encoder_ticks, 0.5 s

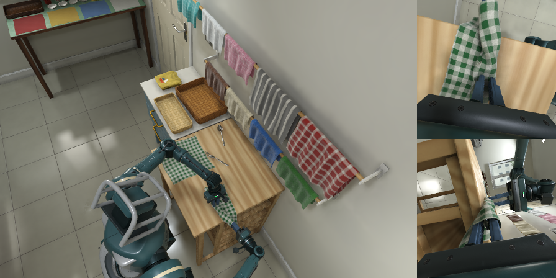R joints 43 30 -58 60 148 -76 162, 481 -65 5, -17 99 0, -2 0 100, 13. L joints 81 30 -90 98 85 -77 -22, 455 56 27, 1 -18 -98, -100 1 -1, 12. Torso joints 297. Base. Camera 72 -460 1510, 30 50 -81, 88 -48 3
2540,2390,1385,2730,3727,1178,3896,13,2973,2384,1026,3166,3015,1169,1798,12,297,0,0,2048

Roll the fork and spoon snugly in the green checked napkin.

2541,2390,1385,2729,3727,1178,3896,13,2968,2383,1023,3162,3011,1172,1797,12,297,0,0,2048
